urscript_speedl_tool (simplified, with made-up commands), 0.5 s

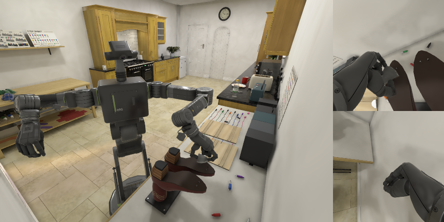R -543 452 516, 0 100 0, 36 0 -93, 0, tips 15 41 124, 21 51 126, 4 50 125, -12 51 122, -27 53 110. L 162 507 528, 1 100 0, -95 1 31, 25, tips 17 -19 107, 16 -74 108, 6 -44 67, -10 -40 60, -21 -39 54. Base. Camera 778, 0 44 90, 100 0 0

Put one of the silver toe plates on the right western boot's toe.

right: speedl(in_tool([0.002, 0.000, -0.001, 0.00, 0.00, 0.00]), a=5)
right: rq_move(254)
right: set_thumb([0.000, 0.000, 0.000])
right: set_index([0.000, 0.000, 0.000])
right: set_middle([0.000, 0.000, 0.000])
right: set_ring([0.000, 0.000, 0.000])
right: set_little([0.000, 0.000, 0.000])
left: speedl(in_tool([0.014, -0.052, 0.054, -0.01, 0.01, 0.45]), a=5)
left: rq_move(229)
left: set_thumb([0.000, 0.000, 0.000])
left: set_index([0.000, 0.000, 0.000])
left: set_middle([0.000, -0.002, -0.007])
left: set_ring([-0.001, -0.002, -0.005])
left: set_little([-0.001, -0.003, -0.005])
set_base([0.000, 0.000, 0.000])
